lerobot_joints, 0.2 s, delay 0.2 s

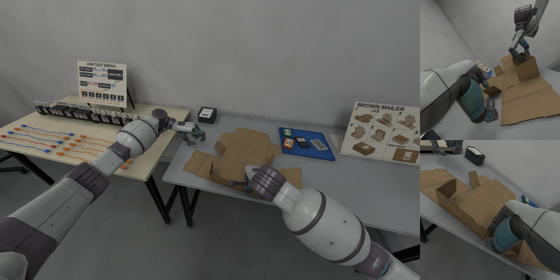R joints 58 36 -57 124 16 -90 62, 600 -56 46, 0 1 -100, 100 2 0, 0, tips 23 40 152, 28 59 152, 6 55 150. L joints 69 36 -37 60 119 -80 -86, 798 229 80, 3 -55 -83, -6 83 -55, 21, tips 24 -29 133, 25 -87 135, 9 -54 93. Torso joints 468. Base. Camera 202 20 656, 73 18 -66, 24 -97 0
{"right_j1.pos": 57.6, "right_j2.pos": 36.5, "right_j3.pos": -57.0, "right_j4.pos": 124.1, "right_j5.pos": 16.2, "right_j6.pos": -89.5, "right_j7.pos": 62.5, "right_grip.pos": 0, "right_thumb_x.pos": 23.2, "right_thumb_y.pos": 40.5, "right_thumb_z.pos": 152.2, "right_index_x.pos": 28.4, "right_index_y.pos": 58.6, "right_index_z.pos": 152.3, "right_middle_x.pos": 5.6, "right_middle_y.pos": 55.4, "right_middle_z.pos": 150.0, "left_j1.pos": 69.1, "left_j2.pos": 36.1, "left_j3.pos": -36.5, "left_j4.pos": 60.0, "left_j5.pos": 119.3, "left_j6.pos": -79.5, "left_j7.pos": -86.4, "left_grip.pos": 18, "left_thumb_x.pos": 24.5, "left_thumb_y.pos": -29.1, "left_thumb_z.pos": 133.0, "left_index_x.pos": 25.1, "left_index_y.pos": -87.4, "left_index_z.pos": 134.8, "left_middle_x.pos": 8.8, "left_middle_y.pos": -54.3, "left_middle_z.pos": 92.8, "t1.pos": 467.9, "forward.pos": 0.0, "left.pos": 0.0, "turn_left.pos": 0.0}

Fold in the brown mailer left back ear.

{"right_j1.pos": 57.3, "right_j2.pos": 36.5, "right_j3.pos": -57.3, "right_j4.pos": 123.5, "right_j5.pos": 15.9, "right_j6.pos": -88.9, "right_j7.pos": 62.4, "right_grip.pos": 0, "right_thumb_x.pos": 25.4, "right_thumb_y.pos": 70.8, "right_thumb_z.pos": 140.8, "right_index_x.pos": 28.8, "right_index_y.pos": 42.2, "right_index_z.pos": 144.1, "right_middle_x.pos": 6.3, "right_middle_y.pos": 51.9, "right_middle_z.pos": 148.4, "left_j1.pos": 78.7, "left_j2.pos": 26.1, "left_j3.pos": -41.3, "left_j4.pos": 44.8, "left_j5.pos": 116.8, "left_j6.pos": -85.0, "left_j7.pos": -91.7, "left_grip.pos": 18, "left_thumb_x.pos": 24.5, "left_thumb_y.pos": -29.7, "left_thumb_z.pos": 133.1, "left_index_x.pos": 24.7, "left_index_y.pos": -87.3, "left_index_z.pos": 134.7, "left_middle_x.pos": 8.8, "left_middle_y.pos": -53.8, "left_middle_z.pos": 93.0, "t1.pos": 467.1, "forward.pos": -0.1, "left.pos": 0.0, "turn_left.pos": 0.0}
